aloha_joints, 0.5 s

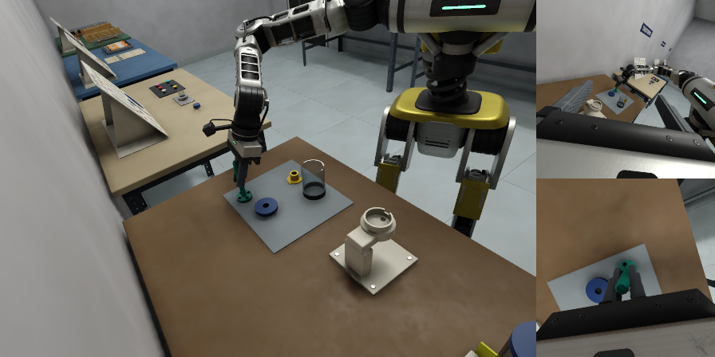R joints 56 74 -72 108 -122 73 73, 440 -402 69, 27 -19 -94, -57 -82 0, 13. L joints 29 29 19 114 -65 93 -23, 380 196 385, 14 -99 -7, -98 -14 13, 110. Torso joints 422. Base. Camera 892 49 545, -62 -49 -61, -52 84 -15
[0.509, 0.509, 0.332, 1.994, -1.127, 1.621, -0.402, 1.00, 0.978, 1.285, -1.250, 1.879, -2.133, 1.270, 1.270, 0.12, 0.422, 0.000, 0.000, 0.000]

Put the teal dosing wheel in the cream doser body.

[0.509, 0.509, 0.333, 1.994, -1.127, 1.621, -0.402, 1.00, 1.059, 1.324, -1.188, 1.970, -2.018, 1.327, 1.006, 0.00, 0.422, 0.000, 0.000, 0.000]
